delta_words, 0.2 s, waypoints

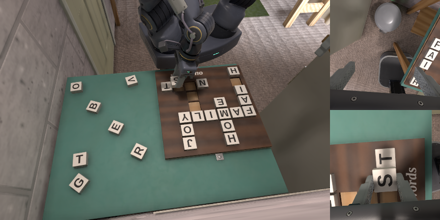R 54 547 434, -21 98 -3, -14 0 99, 41. L 511 371 424, 0 100 0, -92 0 -38, 110. Base. Camera 615, 1 88 48, 100 -1 0

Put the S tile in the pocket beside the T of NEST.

R right 11 down 15 away 5 tipaway 1 cw 1 close 8 L right 0 tipaway 0 B500500500
